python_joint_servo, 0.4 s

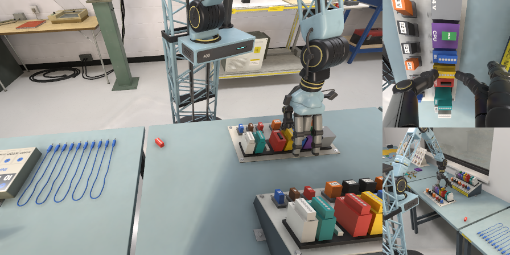R joints -6 35 -5 113 6 31 19, 667 22 97, 3 0 -100, 93 -36 2, 35, tips 0 -29 175, 30 102 174, 0 29 177, -30 95 176. Torso joints 518. Camera 964 -509 585, -67 30 -68, 44 90 -3
arm.servo_j([-0.107, 0.612, -0.087, 1.975, 0.097, 0.533, 0.324])
arm.gripper.move(0.035)
arm.move_thumb(0.000, -0.029, 0.175)
arm.move_index(0.030, 0.102, 0.174)
arm.move_middle(0.000, 0.029, 0.177)
arm.move_ring(-0.030, 0.095, 0.176)
torso.move(0.518)

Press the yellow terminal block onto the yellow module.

arm.servo_j([-0.106, 0.615, -0.087, 1.977, 0.097, 0.531, 0.322])
arm.move_thumb(0.000, -0.030, 0.175)
arm.move_index(0.030, 0.101, 0.174)
arm.move_middle(0.000, 0.029, 0.178)
arm.move_ring(-0.030, 0.094, 0.176)
torso.move(0.517)
